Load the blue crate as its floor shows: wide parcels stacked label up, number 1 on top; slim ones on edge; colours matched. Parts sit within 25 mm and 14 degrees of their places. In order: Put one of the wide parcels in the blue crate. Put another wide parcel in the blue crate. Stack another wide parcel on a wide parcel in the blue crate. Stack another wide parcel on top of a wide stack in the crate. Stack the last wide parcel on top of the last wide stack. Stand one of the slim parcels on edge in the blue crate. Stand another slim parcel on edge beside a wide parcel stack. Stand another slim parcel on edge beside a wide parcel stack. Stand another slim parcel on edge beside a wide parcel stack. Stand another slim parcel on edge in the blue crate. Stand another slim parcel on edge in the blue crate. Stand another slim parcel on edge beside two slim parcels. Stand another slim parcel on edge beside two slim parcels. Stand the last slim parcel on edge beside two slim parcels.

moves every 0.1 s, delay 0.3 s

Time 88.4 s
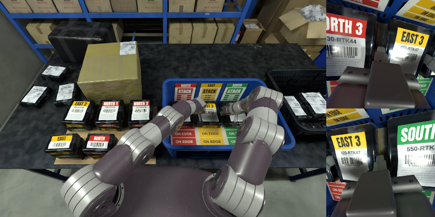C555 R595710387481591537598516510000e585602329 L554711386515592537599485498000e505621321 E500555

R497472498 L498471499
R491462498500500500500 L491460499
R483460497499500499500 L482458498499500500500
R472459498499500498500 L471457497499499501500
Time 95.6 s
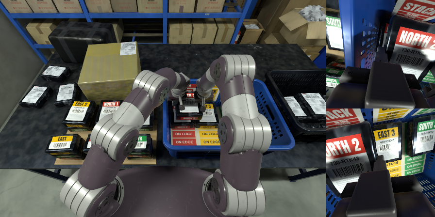C555 R559685384517596521598482500000e548573330 L518685383492598520600508501000e492586325 E500555

hold
hold
hold
R496499498
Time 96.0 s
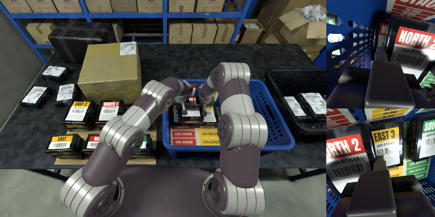C555 R562692385517596521598482500000e550579333 L521693384492598520600508501000e494593326 E500555

R496501499 L505498502
R496507501 L506504505
R496514504 L506511508501500498500
R496516505 L506514508
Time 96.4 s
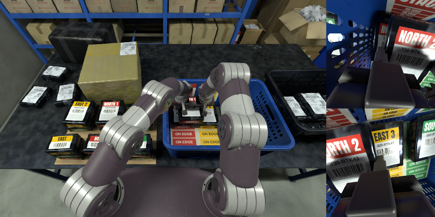C555 R562692385517596521598482500000e550580333 L522693384493598520600507500000e494594326 E500555

R496513503500500501500 L506512507
R497507500 L503505504
R498502499 L500502500
R500502498 L499501500
